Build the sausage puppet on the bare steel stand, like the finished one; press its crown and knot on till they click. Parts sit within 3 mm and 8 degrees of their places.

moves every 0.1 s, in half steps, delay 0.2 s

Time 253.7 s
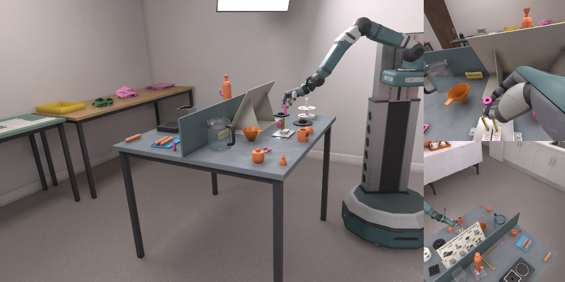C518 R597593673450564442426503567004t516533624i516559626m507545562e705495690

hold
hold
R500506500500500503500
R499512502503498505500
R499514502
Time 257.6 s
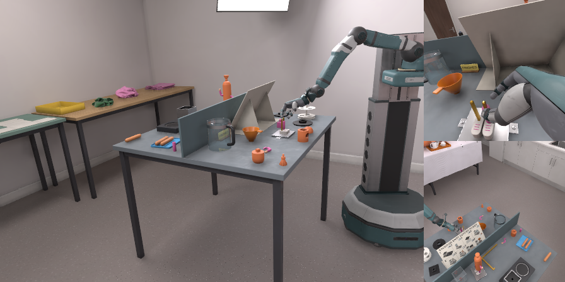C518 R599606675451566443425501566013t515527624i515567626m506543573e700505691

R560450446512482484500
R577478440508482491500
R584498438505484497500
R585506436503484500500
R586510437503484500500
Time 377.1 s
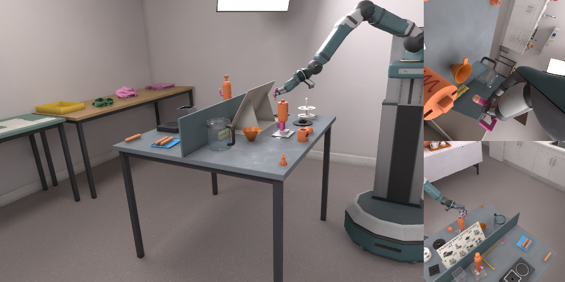C518 R582571660428545553448516416001t517534625i517556626m507545563e694475663

R526542483503496500500
R527552481503496500500
R518548489
R505534497
R500516500500500500500
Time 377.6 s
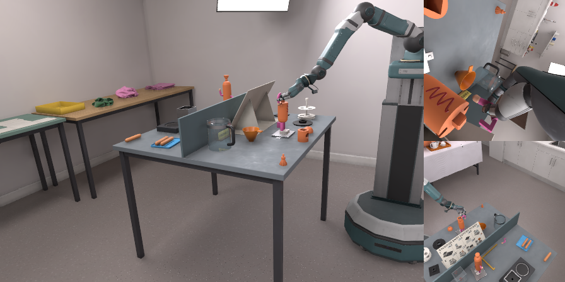C518 R587579656426544551451517415001t517534625i517556626m507545563e692478661

R501506498
hold
hold
R499506502
R499512502
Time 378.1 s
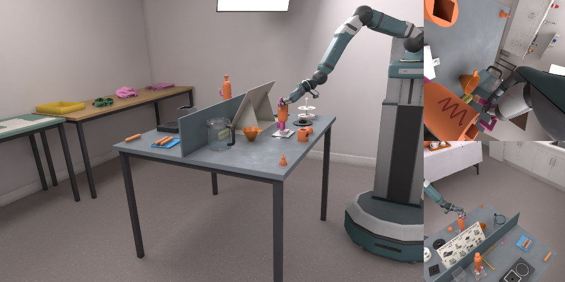C518 R588584656426544551451517414001t517534625i517556626m507545563e691481660

R499514502
R502512501
R502510501
R500510500
R500516500
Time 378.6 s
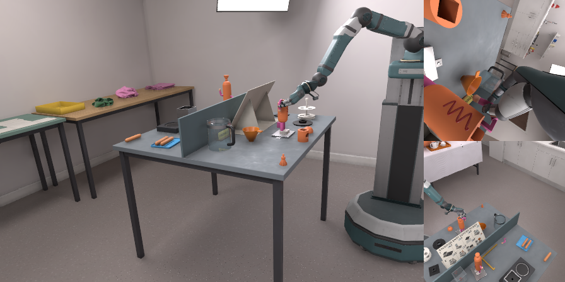C518 R588587656426544551451517414001t517534625i517556626m507545563e690483660

R500520500
R500520500
R500516500
hold
hold
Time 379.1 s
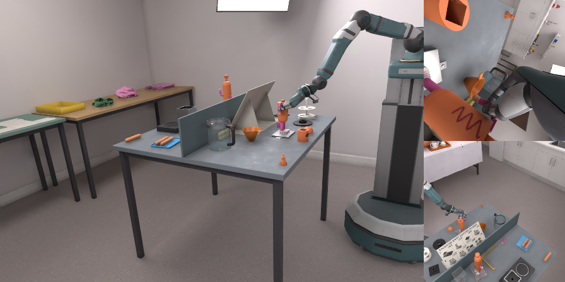C518 R588591656426544551451517414001t517534625i517556626m507545563e688487660

hold
Rt500505498i500495498
Rt499500500i500499500
Rt500498500i500502500
Rt500496500i500504500
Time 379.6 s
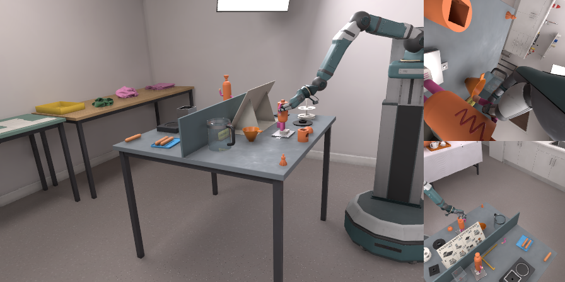C518 R588592656426544551451517414002t517534625i516556626m507545563e688488660

Rt500495499i499507499m500500502
Rt499496499m500497504
Rt498500500i499503500m500499507
Rm500500504
Rm500500503
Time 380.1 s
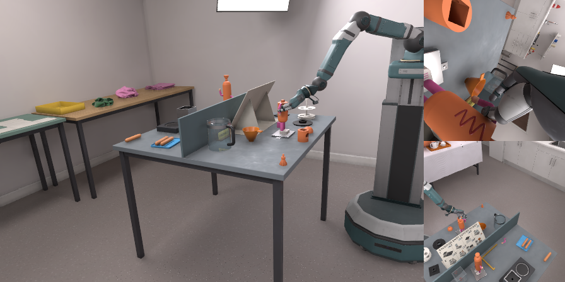C518 R588592656426544551451517414009t517529624i516563625m507544565e688488660

Rt499501500m500500502
hold
Rm500500502
Rm500500502
R508496494m499500502
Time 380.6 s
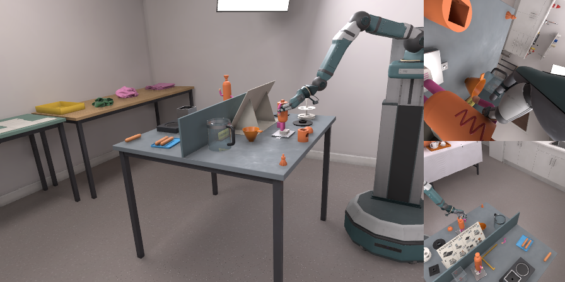C518 R588592656426544551451517414008t515530625i515564626m507543570e688488660

R522488484500496500500m499500502
R538484478497498497500m500500502
R549486474490500494500m500501502
R562494472479506490500
R576506471466514484500
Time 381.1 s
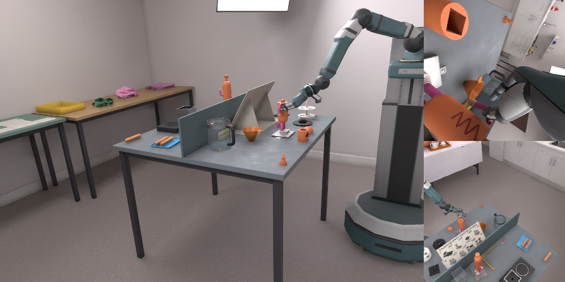C518 R593590653426545550453517414008t515530625i515564626m506543573e690484659

R586514469460520479500
R589516469459522477500
R589516469460524476500
R587516470460524476500
R587518470461526474500
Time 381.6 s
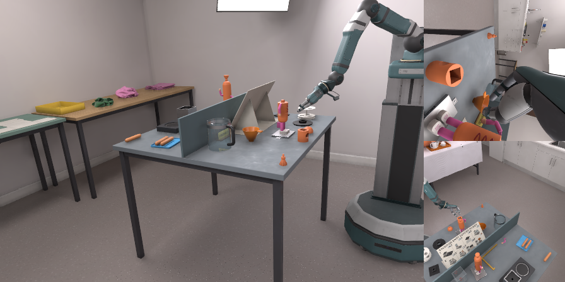C518 R614593644441569541442499418008t515530625i515564626m506544574e696473655

R589518469461526474500
R587518470464526474500
R587518470466526475500
R587518470467528474500
R589520469468528472500
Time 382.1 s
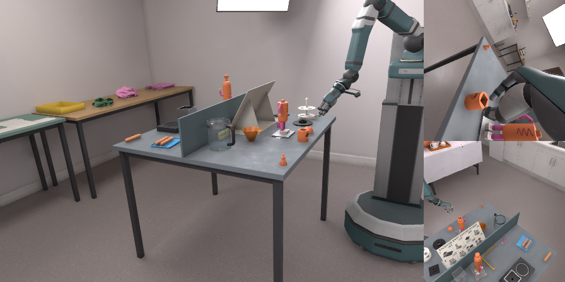C518 R640598636468592522423488438008t515530625i515564626m506544574e701467651

R587520470470528474500
R586520469471528475500
R575518472477524477500
R555512479483518483500
R533508486491510489500
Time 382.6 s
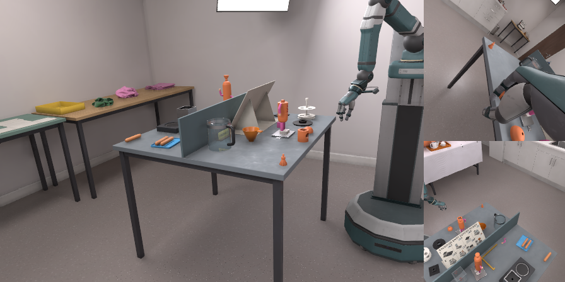C518 R665604627495600498407494464008t515530625i515564626m506544574e704466645

R514504493497504495500
hold
hold
hold
B501500500
